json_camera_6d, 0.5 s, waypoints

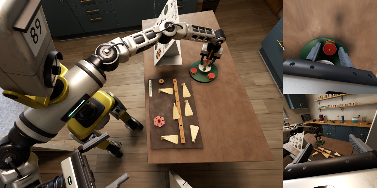R -74 162 360, 84 -51 20, 52 64 -56, 110. L 428 -214 895, 16 37 91, 91 30 -29, 54. Base. Camera 793, -14 -44 -89
{"right": {"position": [-0.074, 0.162, 0.360], "rotation": [-0.155, -0.574, -0.804, 0.521, 0.644, -0.560], "gripper": 0.110}, "left": {"position": [0.428, -0.214, 0.895], "rotation": [0.381, -0.878, 0.290, 0.910, 0.300, -0.287], "gripper": 0.054}, "base": [0.000, 0.000, 0.000]}

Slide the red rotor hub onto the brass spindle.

{"right": {"position": [-0.074, 0.163, 0.360], "rotation": [-0.155, -0.575, -0.804, 0.521, 0.644, -0.561], "gripper": 0.110}, "left": {"position": [0.424, -0.229, 0.864], "rotation": [0.382, -0.878, 0.289, 0.910, 0.302, -0.285], "gripper": 0.054}, "base": [0.000, 0.000, 0.000]}
